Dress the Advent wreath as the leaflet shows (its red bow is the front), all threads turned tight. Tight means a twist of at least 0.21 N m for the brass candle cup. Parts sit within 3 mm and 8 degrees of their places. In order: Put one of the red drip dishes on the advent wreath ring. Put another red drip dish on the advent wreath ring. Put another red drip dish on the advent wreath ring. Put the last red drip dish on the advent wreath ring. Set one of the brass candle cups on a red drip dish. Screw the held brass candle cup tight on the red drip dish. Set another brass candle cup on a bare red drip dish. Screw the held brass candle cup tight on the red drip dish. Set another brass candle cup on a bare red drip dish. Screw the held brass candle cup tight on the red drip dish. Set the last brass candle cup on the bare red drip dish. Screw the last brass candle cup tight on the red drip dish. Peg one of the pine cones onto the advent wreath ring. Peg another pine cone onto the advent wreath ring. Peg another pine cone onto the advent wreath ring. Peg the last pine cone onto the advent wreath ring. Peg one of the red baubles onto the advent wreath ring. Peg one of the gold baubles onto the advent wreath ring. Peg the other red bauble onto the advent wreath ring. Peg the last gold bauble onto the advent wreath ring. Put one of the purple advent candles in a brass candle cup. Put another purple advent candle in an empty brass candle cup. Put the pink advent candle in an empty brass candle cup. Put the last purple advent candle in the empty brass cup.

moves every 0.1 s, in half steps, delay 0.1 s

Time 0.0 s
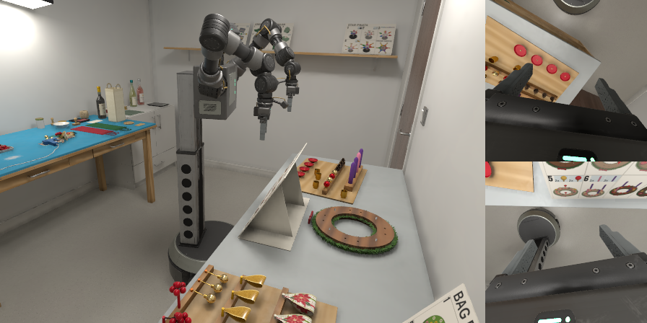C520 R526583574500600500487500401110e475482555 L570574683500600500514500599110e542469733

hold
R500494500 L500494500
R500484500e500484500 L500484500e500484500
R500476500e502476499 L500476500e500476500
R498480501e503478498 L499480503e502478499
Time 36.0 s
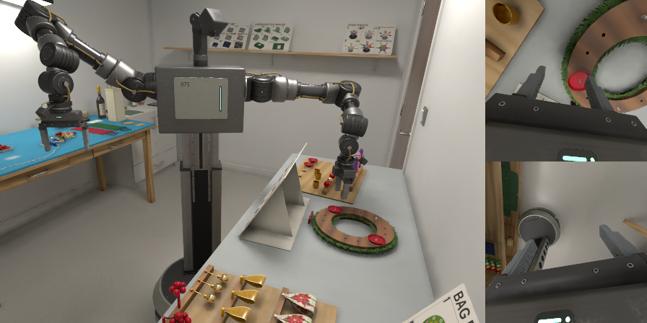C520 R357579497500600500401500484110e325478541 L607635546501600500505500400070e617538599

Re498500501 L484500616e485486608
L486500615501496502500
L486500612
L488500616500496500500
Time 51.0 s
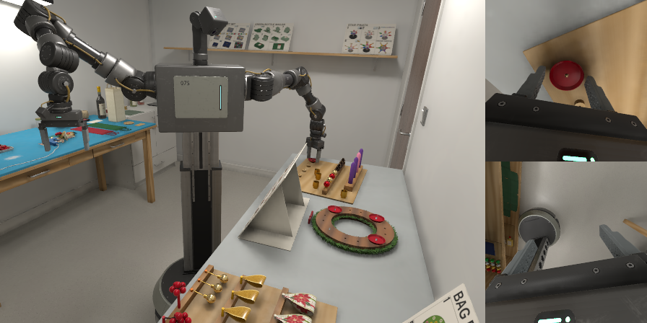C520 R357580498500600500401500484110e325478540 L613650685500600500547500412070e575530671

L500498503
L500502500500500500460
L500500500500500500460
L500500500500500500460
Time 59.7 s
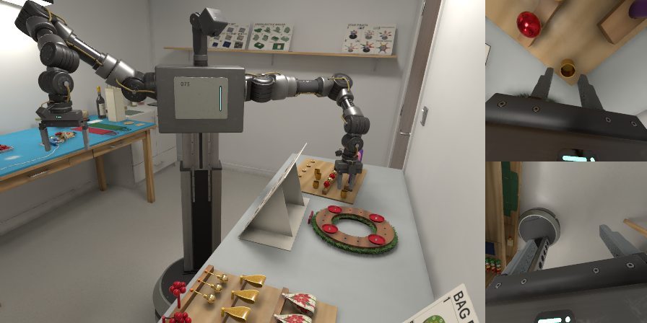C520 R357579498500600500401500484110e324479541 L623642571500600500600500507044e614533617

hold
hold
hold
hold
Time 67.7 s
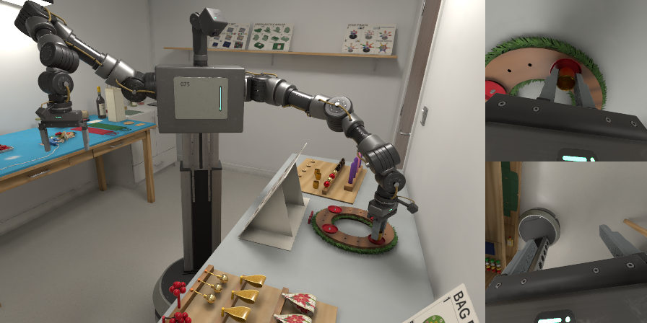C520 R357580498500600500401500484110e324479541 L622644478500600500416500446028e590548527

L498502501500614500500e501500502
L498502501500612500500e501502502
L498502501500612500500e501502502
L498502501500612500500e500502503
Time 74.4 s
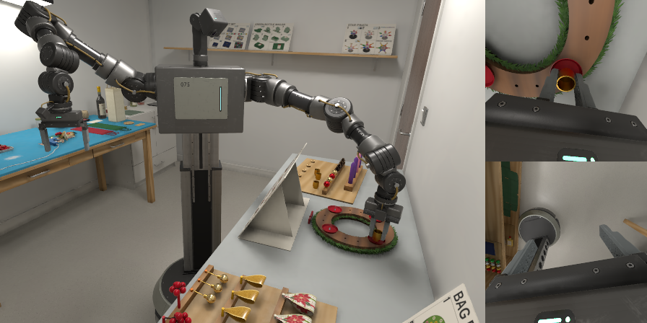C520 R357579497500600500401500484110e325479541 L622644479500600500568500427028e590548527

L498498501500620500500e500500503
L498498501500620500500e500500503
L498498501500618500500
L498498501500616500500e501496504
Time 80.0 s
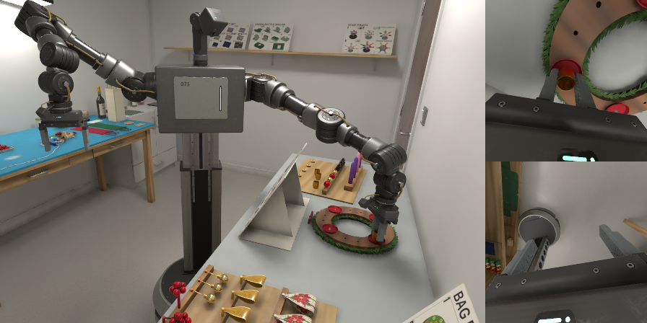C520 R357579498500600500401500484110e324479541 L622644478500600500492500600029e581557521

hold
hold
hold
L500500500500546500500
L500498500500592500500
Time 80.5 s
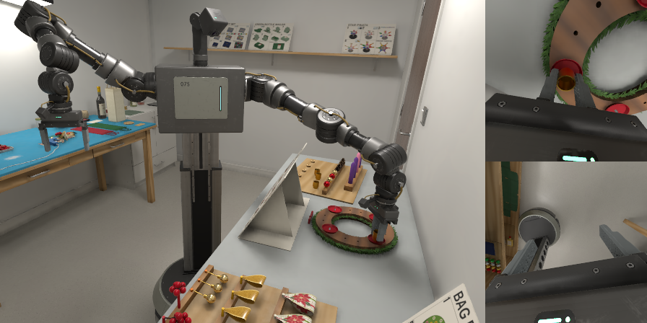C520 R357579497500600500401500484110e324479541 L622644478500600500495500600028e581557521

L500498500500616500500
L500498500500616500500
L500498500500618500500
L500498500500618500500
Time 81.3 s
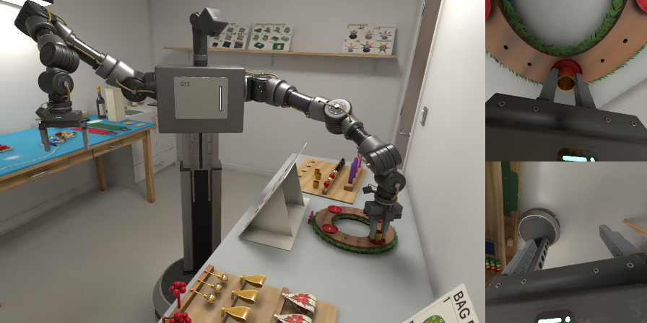C520 R357579498500600500401500484110e324479541 L622644479500600500600500500028e589550526

L498498501500618500500e504498502
L498498501500618500500e501502502
L498498501500618500500
L498498501500620500500e500500500
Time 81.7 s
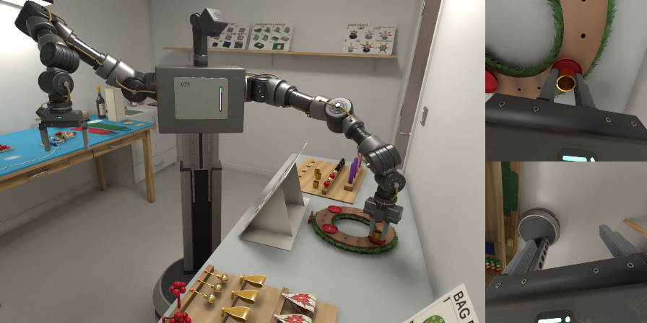C520 R357579497500600500401500484110e325479541 L622644479500600500568500426028e590548527

L498498501500618500500
L498498501500618500500e501502502
L498498501500618500500e500502500
L498498501500618500500e500504500
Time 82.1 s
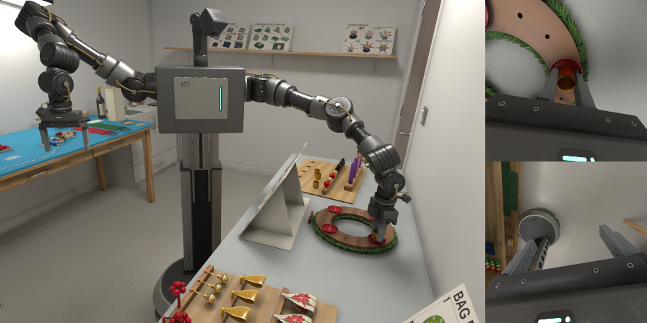C520 R357579497500600500401500484110e325479541 L622645478500600500491500400028e590548527

L498498501500616500500
L498498501500618500500e500500500
L498498501500618500500
L498498501500618500500e502502499
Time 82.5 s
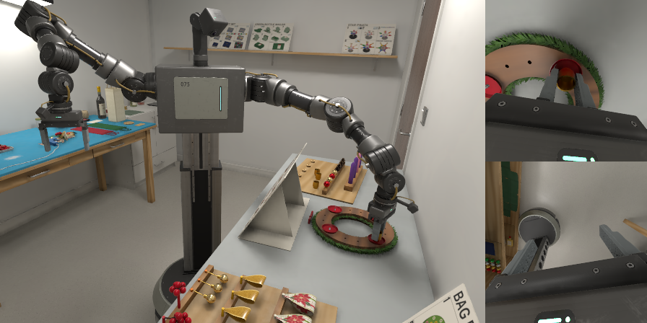C520 R357579497500600500401500484110e325479541 L622645478500600500421500439028e590548527

L498498501500616500500e500504500
L498498501500618500500e500504500
L498498501500620500500e500502500
L498498501500618500500
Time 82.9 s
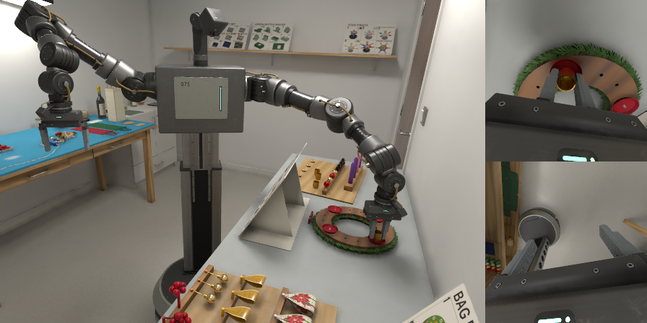C520 R357579497500600500401500484110e324478541 L622645478500600500401500517028e590548527

L498498501500618500500e503496498
L498498501500612500510
L498498501500572500509
hold
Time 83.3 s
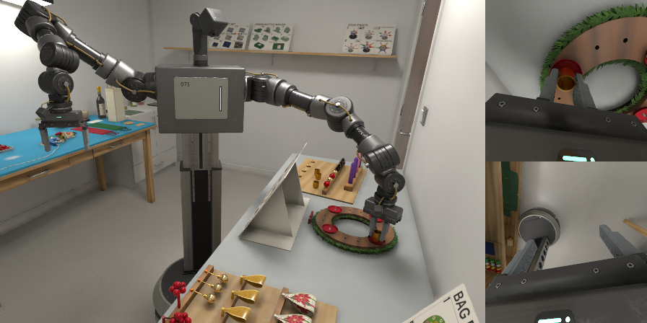C520 R357579497500600500401500484110e325479541 L622645478500600500442500581031e590548527

hold
hold
L503500500
hold
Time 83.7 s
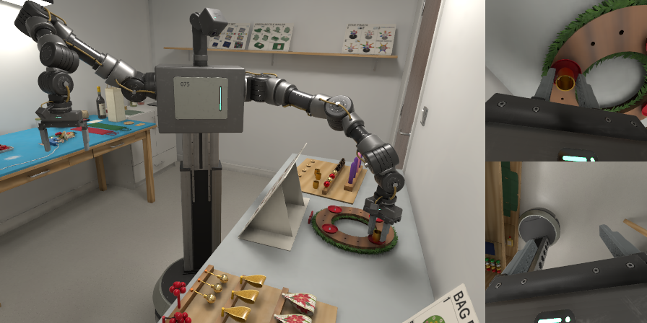C520 R357579498500600500401500484110e325479541 L622644479500600500446500584037e590547527

hold
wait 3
L500500500500460500500
L500500500500418500500
L500500500500394500500
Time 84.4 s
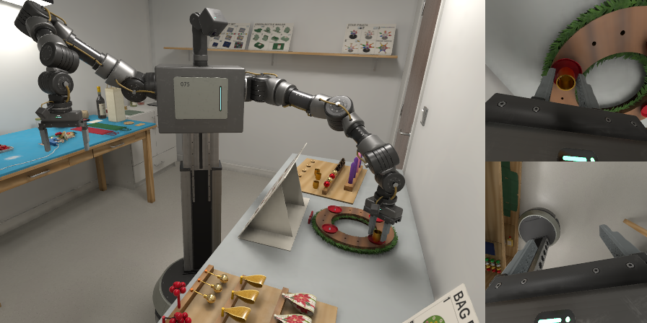C520 R357579498500600500401500484110e325479541 L622644479500600500439500580037e590547527

L500500500500394500500
L498500501500394500500
L498500501500396500500
L500498500500394500500
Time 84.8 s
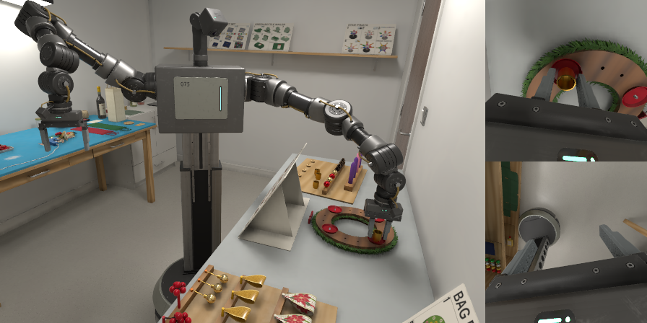C520 R357579498500600500401500484110e325479541 L622644479500600500400500508037e589552526

L500500500500394500500
L500500500500396500500e484512489
L500500500500396500500e491506492
L500500500500394500500e495502496
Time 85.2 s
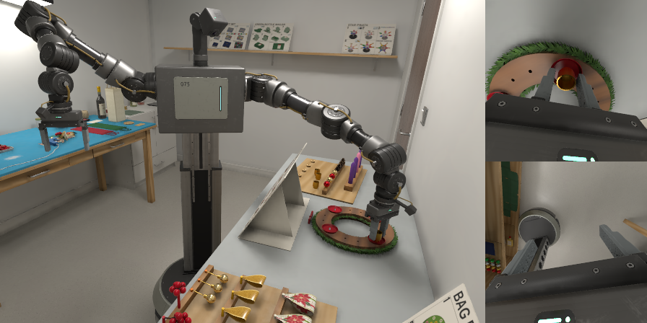C520 R357579498500600500401500484110e324479541 L622644479500600500416500446037e586554525

L500500500500394500500e499500498
L500498500500392500500e500498500
L500498500500396500500e501498502
L500500500500396500500e501500502
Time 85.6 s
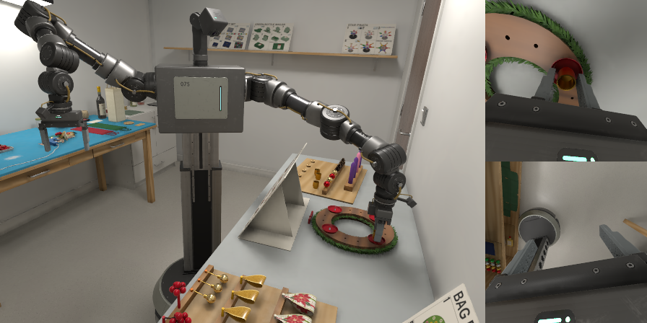C520 R357579498500600500401500484110e324479541 L622644478500600500475500403037e585554524

L500500500500394500500e499502498
L500500500500392500500e497502500
L500500500500400500500e499500498
L498500501500436500500
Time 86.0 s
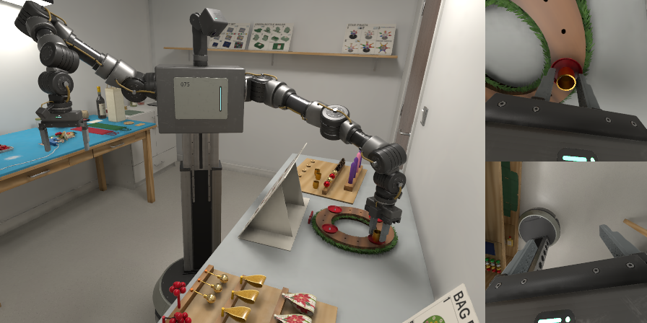C520 R357579498500600500401500484110e325479541 L622644478500600500548500412037e585555524

hold
hold
L500500500500500500482
hold
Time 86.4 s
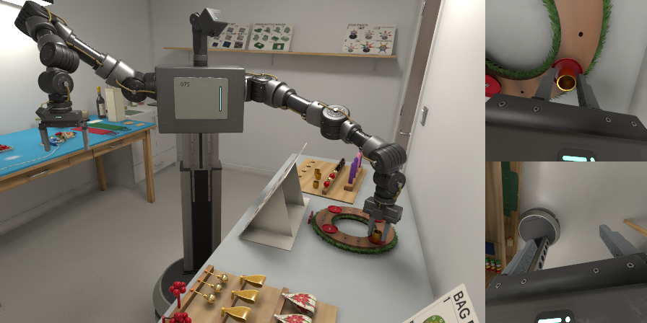C520 R357579498500600500401500484110e325479541 L621644479500600500570500429037e586554524

hold
hold
hold
hold
L498500501500508500500
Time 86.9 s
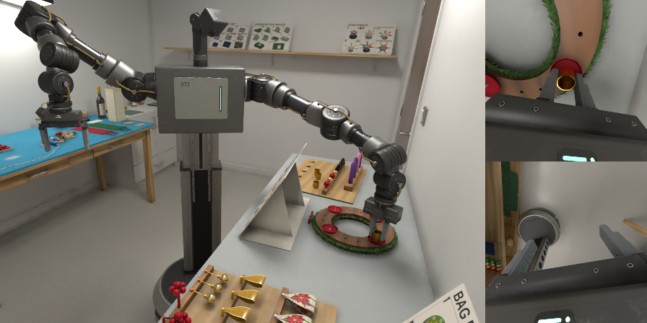C520 R357579498500600500401500484110e325479541 L622644478500600500570500429028e586554524

L500500500500542500500
L500500500500580500500
L500500500500600500500
L500500500500606500500
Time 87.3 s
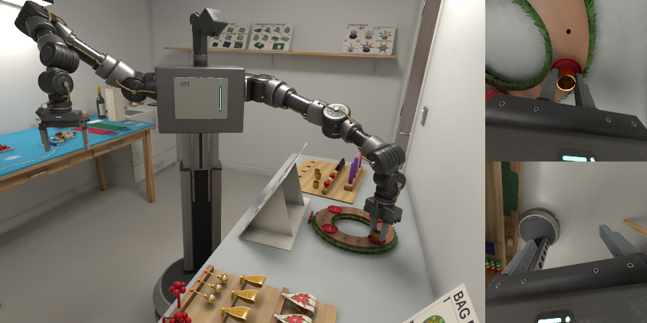C520 R357579498500600500401500484110e325479541 L622644478500600500541500409028e587553525

L500500500500606500500
L500500500500606500500
L500500500500606500500
L500500500500606500500e504490499
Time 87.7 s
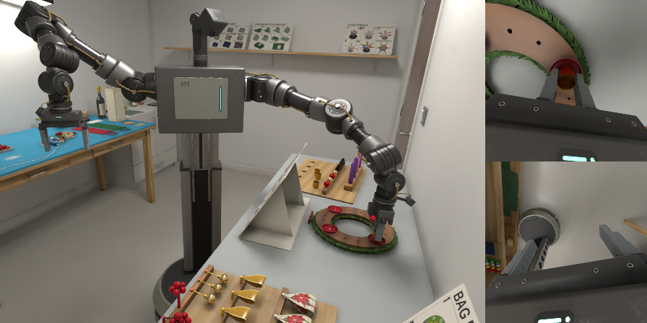C520 R357579498500600500401500484110e325479541 L622644478500600500467500405028e590550527

L500500500500606500500
L500498500500606500500e500500497
L500498500500606500500
L500498500500606500500e499502498
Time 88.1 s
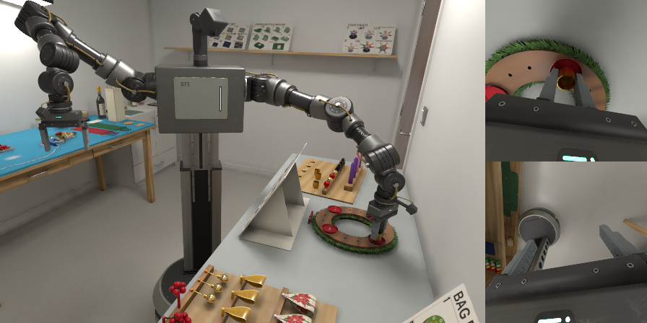C520 R357579498500600500401500484110e325479541 L622644478500600500412500452028e590548527

L500498500500608500500e498502497
L500498500500606500500e498504497
L500498500500610500500e498498501
L498500501500608500500e501500502
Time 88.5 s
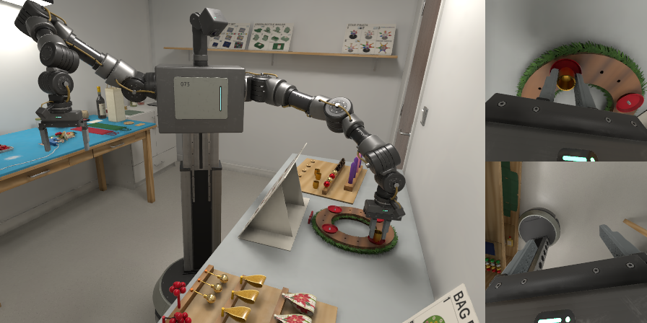C520 R357579497500600500401500484110e325479541 L622644478500600500403500524029e590548527

L501500502500610500500
L500500503500602500500
L500500500500566500500
L498500501500528500500
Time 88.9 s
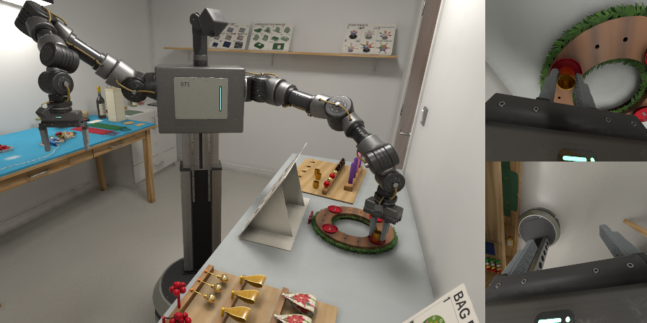C520 R357579498500600500401500484110e325479541 L622644479500600500441500581029e590547527

L498500501500506500500
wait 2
L498500501500502500510
L498500501500502500509
hold
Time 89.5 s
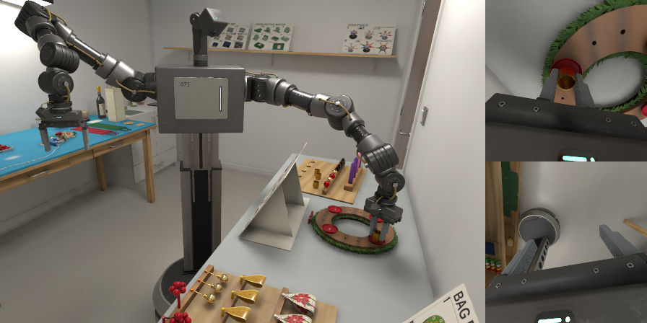C520 R357579498500600500401500484110e325479541 L622644478500600500446500584028e591546527

hold
L502498499500478500500
L502500499500438500500
L500500500500406500500
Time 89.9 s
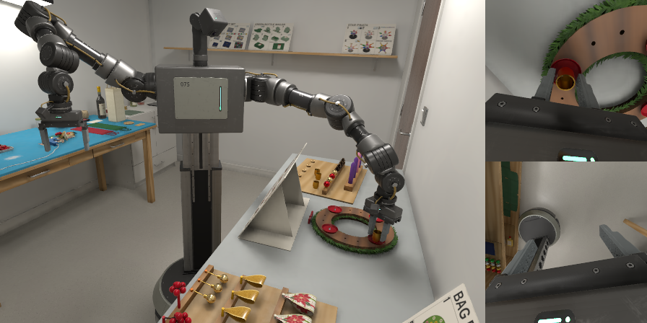C520 R357579498500600500401500484110e325479541 L622644478500600500438500578037e590547527

L498500501500394500500
L500500500500394500500
L501500502500394500500
L500500500500394500500
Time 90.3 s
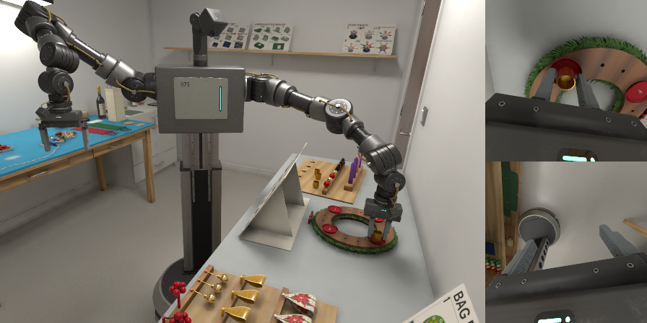C520 R357579498500600500401500484110e325479541 L622644479500600500403500525037e589550527

L500500500500392500500e476526485
L498500501500394500500e479522485
L498500501500394500500e491510494
L500500500500394500500e500500497
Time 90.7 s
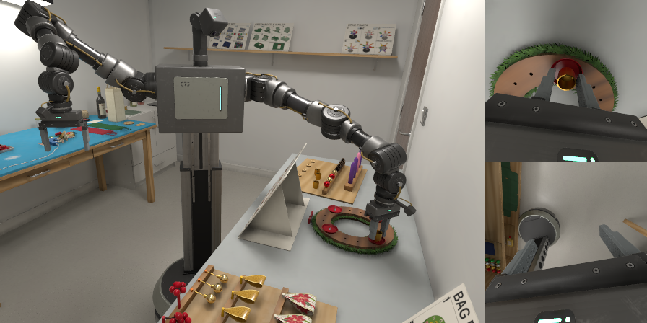C520 R357579498500600500401500484110e325479541 L622644479500600500412500452037e586554524

L500500500500394500500e499500496
L500498500500416500500e499500498
L500500500500456500500e500500500
hold
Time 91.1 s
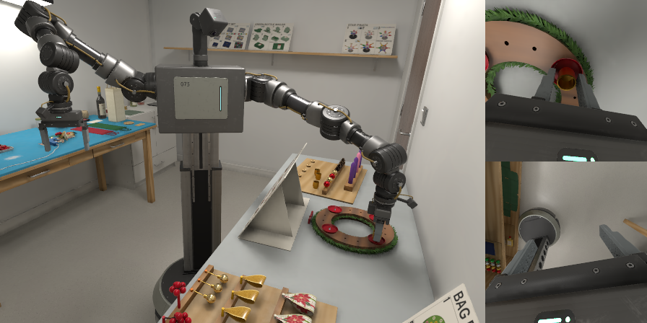C520 R357579498500600500401500484110e324479541 L621644479500600500463500407037e586555524

hold
L500498500500500500500
hold
L500496500
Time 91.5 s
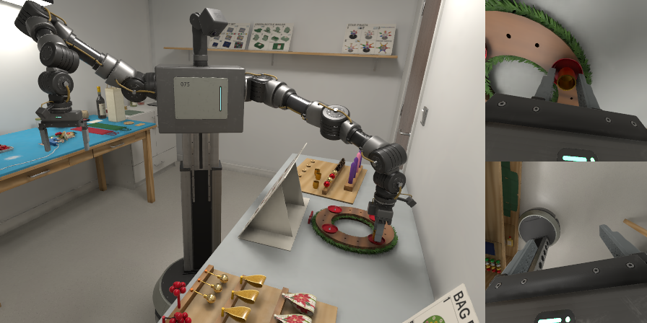C520 R357579498500600500401500484110e325479541 L622644479500600500469500405037e586555524

L500478500e518480511
L499460506500498500500e543458528
L494456529501490502500e569450563
L489460556500480500500
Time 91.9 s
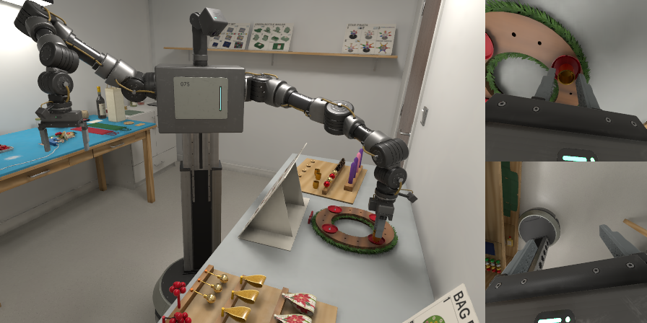C520 R357580497500600500401500484110e324478541 L621639479500600500470500405037e589551527

L484470576500470500500
L482482590498464501507e573476612
L479494603501460502500e560486615
L476500605501460502500e549492610
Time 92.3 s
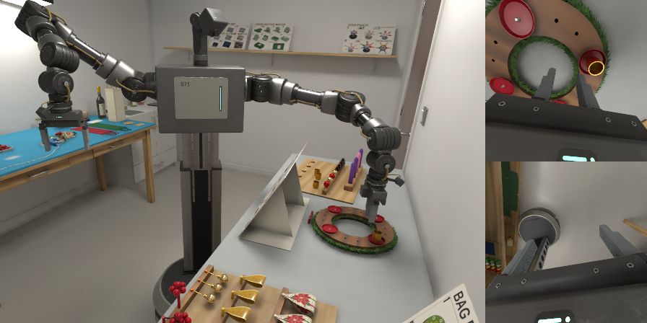C520 R357579498500600500401500484110e324478541 L618634498501600500494500400044e609543553

L476500605501458502500
L477500604500458503500
L479500605501460502500
L478502608501460502500
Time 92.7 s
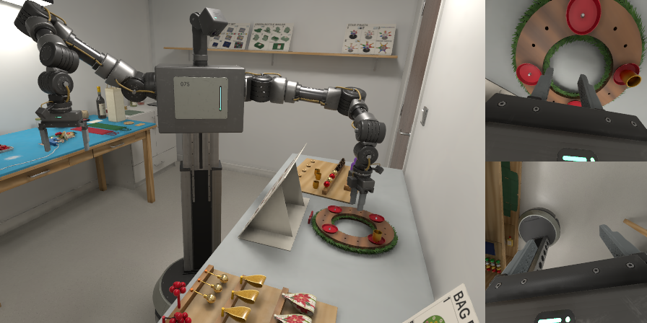C520 R357579497500600500401500484110e324479541 L613634516500600500520500402044e614542569

L477502607501458502500
L477502604501458502500
L477500604500458500500
L477500604500460500500
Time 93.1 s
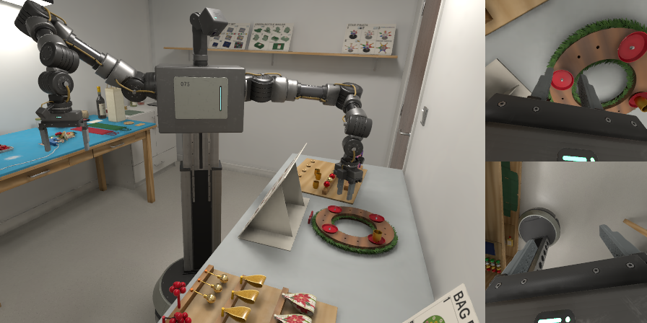C520 R357579498500600500401500484110e324479541 L609634537501600500547500412044e617540589

L477500604501460502500
L477500604500460503500
L477500604500460503500e487476594
L477500604501460502500e481476591
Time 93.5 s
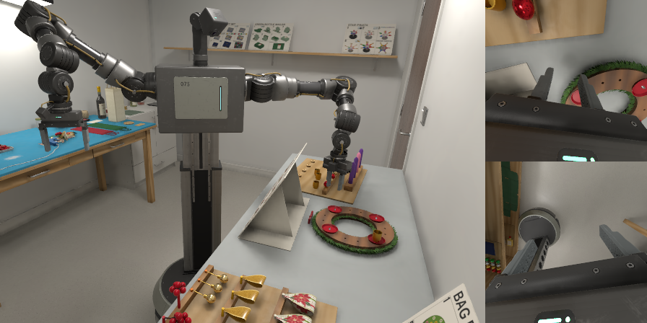C520 R357579498500600500401500484110e324479541 L604634558500600500570499429044e617535607

L479500603500460500500e475476588
L479502603500460500500e471468586
L478508601500460500500e468472581
L478516601501460502500e466476575
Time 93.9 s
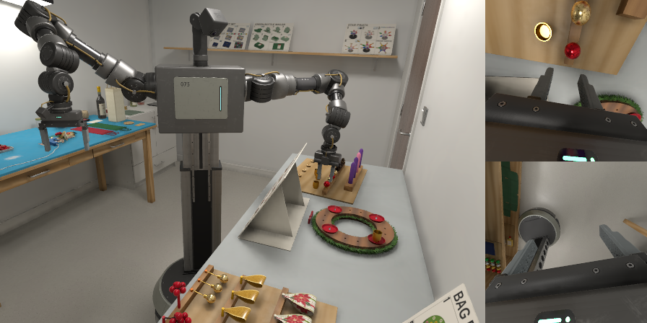C520 R357579498500600500401500484110e325479541 L600634579500600500587499451044e612530625

L482528583501464502500e473486557
L489542556500468500500e485502531
L496538528500480500500e498508507
L498520511500492500500
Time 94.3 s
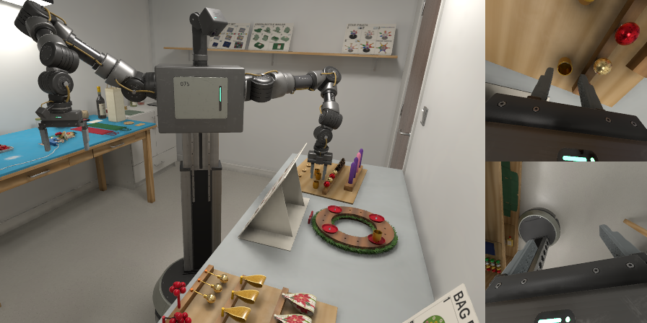C520 R357580498500600500401500484110e324478541 L596641594500600500597500474044e606527637

hold
hold
hold
hold
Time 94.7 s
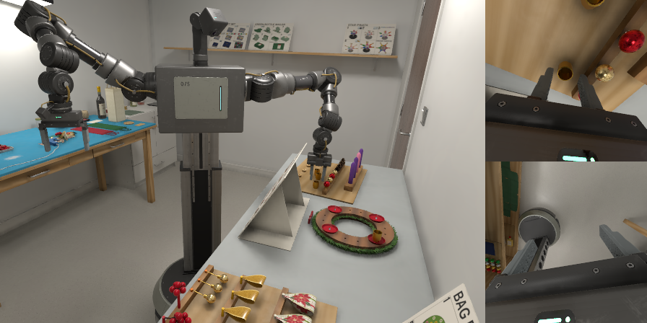C520 R357580498500600500401500484110e324478541 L596642595500600500597500476044e606528637

L502502499
L500516497
L499528498
L497530500
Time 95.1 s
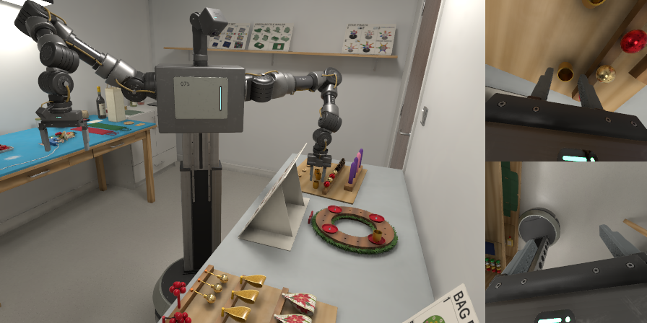C520 R357579498500600500401500484110e324478541 L596644594500600500597500476044e607528636

L497524500
L500518500
L501516502
L500510500
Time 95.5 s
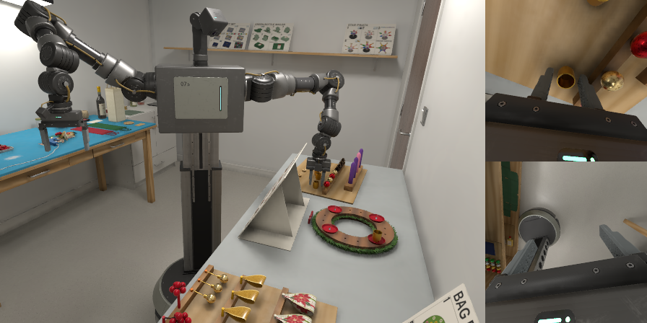C520 R357579498500600500401500484110e324478541 L596649594500600500597500476044e609531632

hold
hold
L500500500500500500460
L500500500500500500460
L500500500500500500460
